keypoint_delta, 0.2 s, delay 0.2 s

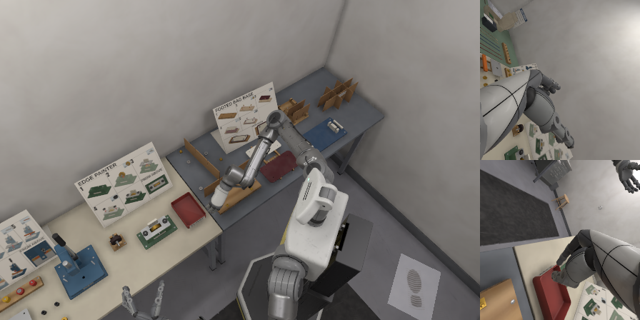R -70 1601 748, -40 92 7, -33 -8 -94, 7, tips 16 34 134, 17 67 135, 7 47 80, -11 44 71. L -276 1247 279, -18 -17 97, 98 -2 18, 104, tips 9 10 133, 25 -112 135, 7 -113 135, -11 -113 131. Base. Camera 1735, 4 84 54, 100 -4 0

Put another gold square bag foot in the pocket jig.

R510490598506500512498500506t500500500i500501500m500500500r500500499 L500500500500500500500500500 B500500500
